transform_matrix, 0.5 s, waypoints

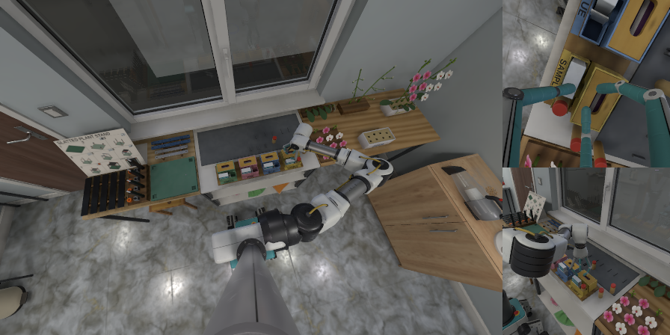R 463 -396 878, 3 0 -100, 99 -10 3, 35, tips 0 -25 198, 20 12 198, -21 12 198. Base. Camera 36 -23 1930, 35 -8 -93, -22 -97 0
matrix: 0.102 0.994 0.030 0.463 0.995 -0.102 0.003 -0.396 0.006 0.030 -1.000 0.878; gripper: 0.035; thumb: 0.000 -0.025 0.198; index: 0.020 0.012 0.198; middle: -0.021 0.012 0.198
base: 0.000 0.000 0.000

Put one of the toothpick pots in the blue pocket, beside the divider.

matrix: 0.169 0.982 0.079 0.505 0.985 -0.170 0.000 -0.542 0.014 0.078 -0.997 0.859; gripper: 0.040; thumb: 0.000 -0.027 0.199; index: 0.023 0.014 0.199; middle: -0.023 0.013 0.199
